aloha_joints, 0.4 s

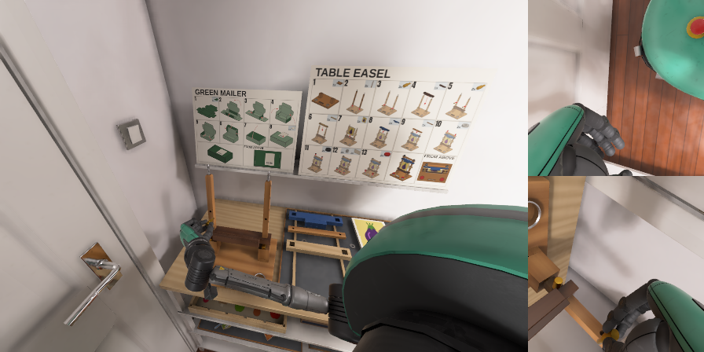R joints 14 19 -41 108 -38 -66 -29, 525 -146 995, 63 -74 -22, 71 67 -24, 4, tips 15 37 123, 24 54 125, 6 57 125, -10 42 56, -22 42 51. L joints -12 9 5 33 -2 -25 -4, 4 360 482, -68 16 -72, -73 -9 67, 25, tips 15 -27 124, 21 -67 126, 4 -66 125, -12 -68 122, -27 -70 109. Torso joints 371. Base. Head -36 31. Camera 84 -52 1451, 68 -50 -53, -59 -81 1
[-0.211, 0.164, 0.094, 0.572, -0.028, -0.440, -0.071, 0.26, 0.015, -0.027, 0.124, 0.021, -0.067, 0.126, 0.004, -0.066, 0.125, -0.012, -0.068, 0.122, -0.027, -0.070, 0.109, 0.241, 0.327, -0.723, 1.889, -0.671, -1.145, -0.512, 0.04, 0.015, 0.037, 0.123, 0.024, 0.054, 0.125, 0.006, 0.057, 0.125, -0.010, 0.042, 0.056, -0.022, 0.042, 0.051, 0.371, 0.000, 0.000, 0.000, -0.627, 0.542]

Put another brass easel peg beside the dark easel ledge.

[-0.211, 0.164, 0.094, 0.571, -0.027, -0.439, -0.072, 0.26, 0.015, -0.026, 0.124, 0.021, -0.067, 0.125, 0.004, -0.066, 0.125, -0.012, -0.068, 0.122, -0.027, -0.070, 0.109, 0.306, 0.335, -0.734, 1.813, -0.621, -1.065, -0.570, 0.00, 0.014, 0.051, 0.118, 0.022, 0.046, 0.122, 0.005, 0.049, 0.121, -0.011, 0.042, 0.056, -0.021, 0.041, 0.051, 0.371, 0.000, 0.000, 0.000, -0.625, 0.542]
